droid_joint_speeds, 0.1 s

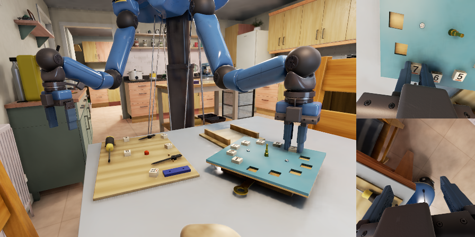R joints -8 28 83 0 -111 7, 590 -148 102, 0 0 -100, 0 -100 0, 94. L joints 46 25 79 0 -104 -65, 431 582 54, 1 0 -100, -32 -95 0, 20. Torso joints 654. Base. Camera 1005 506 267, -88 -42 -24, -42 91 -5

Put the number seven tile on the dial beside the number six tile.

[0.00, 0.00, 0.00, 0.00, 0.00, 0.00, 0.00, 0.00, 0.00, 0.00, 0.00, 0.00, 0.00, 0.67, 0.000, 0.000, 0.000, 0.00]
